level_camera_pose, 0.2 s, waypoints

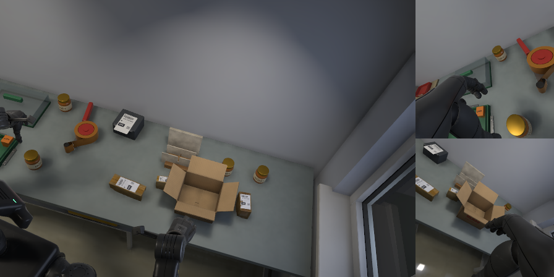R 66 1066 429, 0 100 0, 35 0 94, 96, tips 15 -12 123, 21 106 124, 4 106 125, -13 107 122, -28 104 102. L -564 1154 868, 1 100 0, 15 0 -99, 75, tips 15 -2 124, 24 -92 126, 6 -92 125, -10 -40 66, -21 -39 59. Base. Camera 1387, 13 77 62, 99 -16 0
R517767357500600500535500594096t500500500i500500500m500500500r500500500l500500500 L359789467501600500515500401075t500500500i500500500m500500500r500500500l500500500 B500500500

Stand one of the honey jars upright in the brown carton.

R516766357500600500535500594096 L359801466500600500515500401074r500500501l500500501
